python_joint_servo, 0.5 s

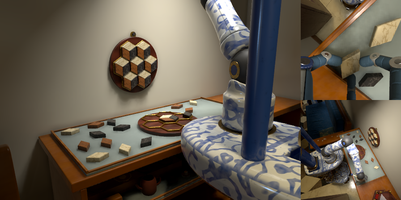R joints 19 45 -46 109 46 46 -109, 319 -361 39, 0 0 -100, 95 32 0, 37, tips 0 -27 133, 22 13 132, -23 14 132. Torso joints 537. Base. Camera -343 622 374, 79 -55 -25, -58 -82 -3
arm.servo_j([0.333, 0.792, -0.810, 1.898, 0.798, 0.810, -1.911])
arm.gripper.move(0.037)
arm.move_thumb(0.000, -0.027, 0.133)
arm.move_index(0.022, 0.013, 0.132)
arm.move_middle(-0.023, 0.014, 0.132)
torso.move(0.537)
base.move(0.000, 0.000, 0.000)

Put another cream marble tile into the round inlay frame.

arm.servo_j([0.014, 0.683, -0.914, 2.045, 0.769, 0.800, -1.627])
arm.gripper.move(0.022)
arm.move_thumb(0.000, -0.023, 0.131)
arm.move_index(0.018, 0.011, 0.130)
arm.move_middle(-0.019, 0.011, 0.130)
